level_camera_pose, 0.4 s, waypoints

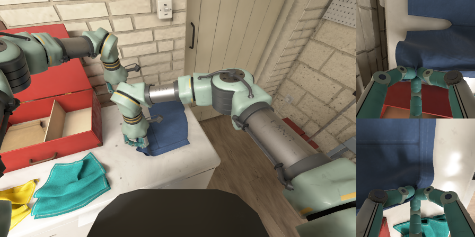R -154 525 332, -5 100 -2, -14 -2 -99, 0, tips 0 -11 144, 4 4 141, -7 3 142. L -253 448 551, -4 99 13, 82 11 -56, 2, tips 0 11 144, 8 -4 143, -8 -4 143. Base. Head 0 48. Camera 602, 0 75 66, 100 0 0
R462631333495600498486498401000t500500500i500500500m500500500 L437612388496599513582511444002t500500500i500500500m500500500 B500500500 E500500

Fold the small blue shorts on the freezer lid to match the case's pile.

R461631333495600498486498401014t500520487i482487483m523488482 L436612388496599513582511444014t500481488i476513481m524513482 B508479500
